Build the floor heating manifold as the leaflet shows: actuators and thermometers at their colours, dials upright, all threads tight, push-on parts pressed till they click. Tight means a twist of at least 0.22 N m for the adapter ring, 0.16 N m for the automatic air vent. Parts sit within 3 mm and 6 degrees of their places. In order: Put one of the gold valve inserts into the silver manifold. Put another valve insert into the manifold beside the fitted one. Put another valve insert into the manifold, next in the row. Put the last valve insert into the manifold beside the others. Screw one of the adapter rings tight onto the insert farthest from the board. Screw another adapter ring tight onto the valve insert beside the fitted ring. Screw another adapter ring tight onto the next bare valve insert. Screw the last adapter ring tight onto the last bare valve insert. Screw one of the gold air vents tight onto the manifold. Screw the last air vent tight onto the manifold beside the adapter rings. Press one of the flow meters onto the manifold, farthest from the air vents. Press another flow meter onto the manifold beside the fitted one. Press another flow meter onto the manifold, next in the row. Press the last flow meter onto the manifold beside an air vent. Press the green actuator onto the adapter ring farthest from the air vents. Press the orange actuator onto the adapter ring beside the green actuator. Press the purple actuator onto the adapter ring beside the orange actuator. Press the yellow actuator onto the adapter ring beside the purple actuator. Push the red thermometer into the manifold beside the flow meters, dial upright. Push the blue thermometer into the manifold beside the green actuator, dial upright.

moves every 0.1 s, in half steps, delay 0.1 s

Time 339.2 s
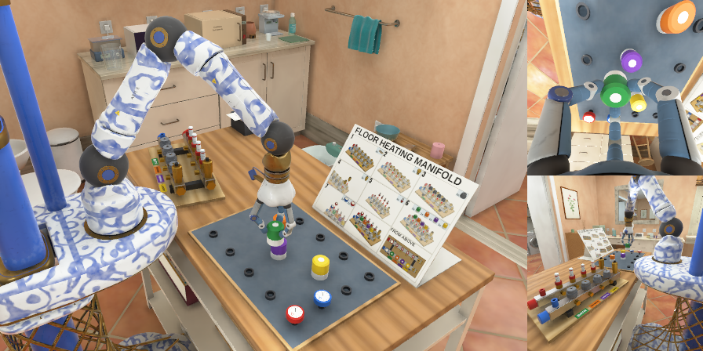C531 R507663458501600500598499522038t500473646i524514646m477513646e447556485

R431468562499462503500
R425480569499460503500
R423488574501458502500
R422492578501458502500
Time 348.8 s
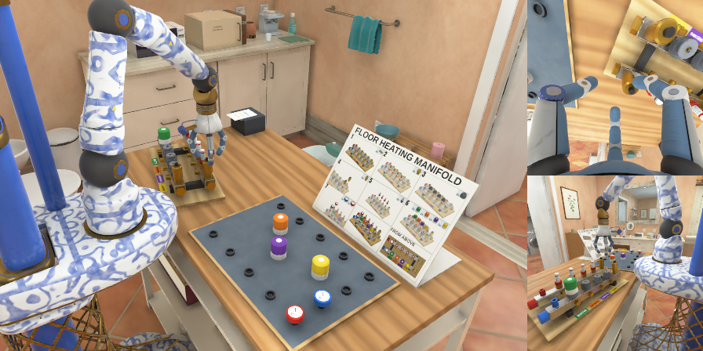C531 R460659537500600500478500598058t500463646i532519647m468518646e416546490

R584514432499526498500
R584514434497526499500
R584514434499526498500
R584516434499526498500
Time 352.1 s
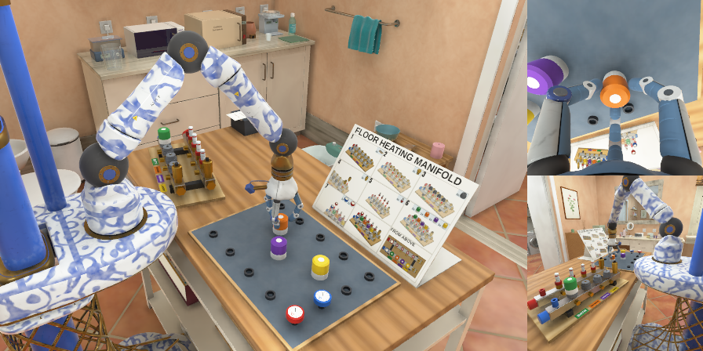C531 R513686494500600500534500594043t500472646i526515647m474515646e455566496

Rt500499500i496498500m499500500
Rt500501500i499499500m501499500
Rt500507498i492495497m509494497
Rt500514495i485492493m517490493
hold
Ri486492494
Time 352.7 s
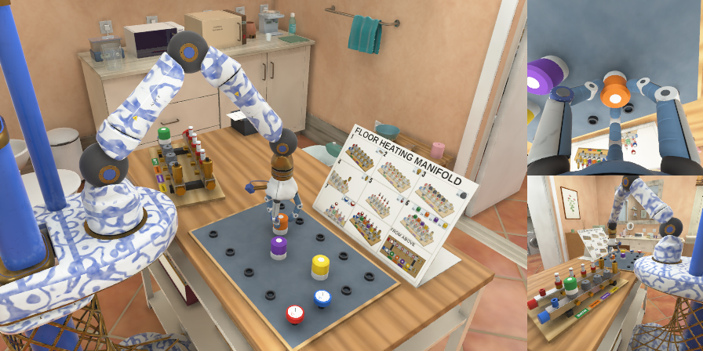C531 R513686494500600500534500594038t500474647i523513646m476515646e455566496

hold
hold
R500482500500498500500t500513495i485491493m516490493e489494506
R499464503500496500500
R498446505500492500500m517489492
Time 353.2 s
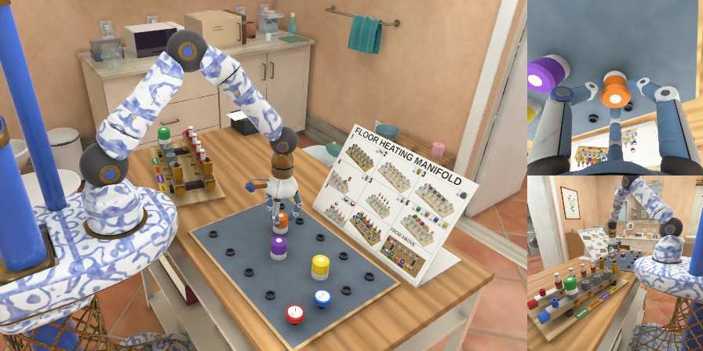C531 R513683494500600500533500594038t500474646i523513646m476515646e455565497

R494434507498488501500t500514494i483490492m518488491
R489424515498486501500t500516493i481489491m520487490
R482418526500484500500
R473424542500482500500
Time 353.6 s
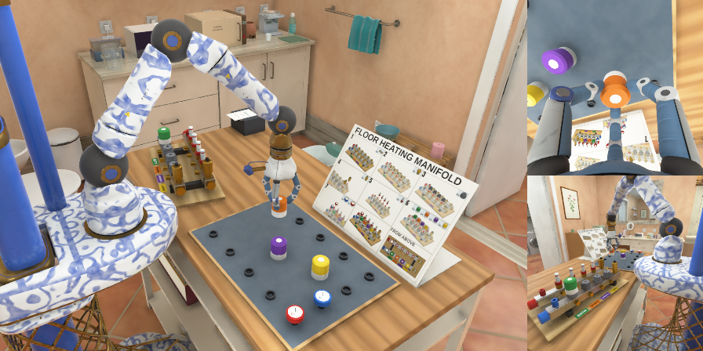C531 R512669497500600500525500597038t500474646i523513646m476515646e447559495

R463436554500482500500
R453454569499482503500
R446470578499482503500
R441482582500482500500
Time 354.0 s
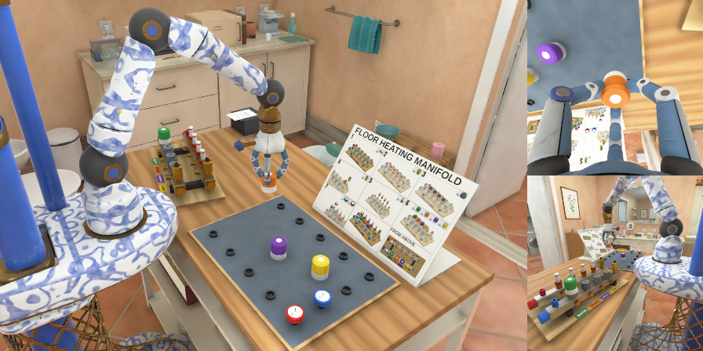C531 R503657510500600500512500599037t500474646i523513646m476515646e436553494

R433486585500480500500
R426486583501480502500
R425486579501480502500
R421486574501480502500
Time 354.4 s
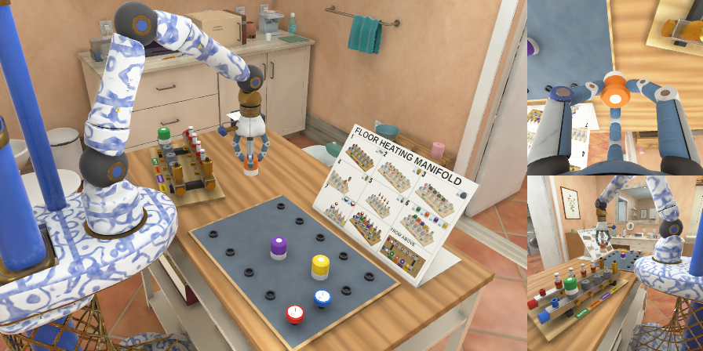C531 R489654528500600499497501600038t500474646i523513646m476515646e428550495

R418486573501480502500
R415486570501480502500e466494506
R414486568500480500500
R414486566500480500500
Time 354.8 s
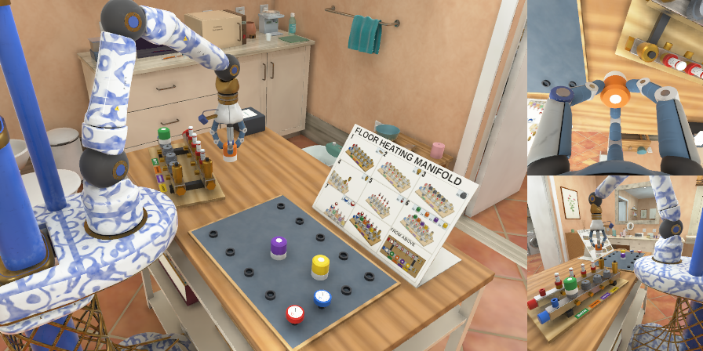C531 R472651544500600499482501598038t500474646i523513646m476515646e421548495

R415486564501480502500
R413486565501480502500
R411486563501480502500
R410486561501480502500
